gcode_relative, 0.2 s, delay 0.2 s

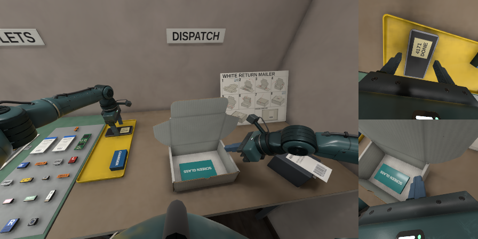R 413 -201 909, 47 49 -73, 72 -69 1, 0. L 606 320 853, 0 -1 -100, -99 -15 0, 82. Base. Head -1 38. Camera 114 -1 1288, 79 -1 -61, -2 -100 0

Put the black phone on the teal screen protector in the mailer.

T2 G91 G1 X-0.3 Y-0.4 Z-1.8
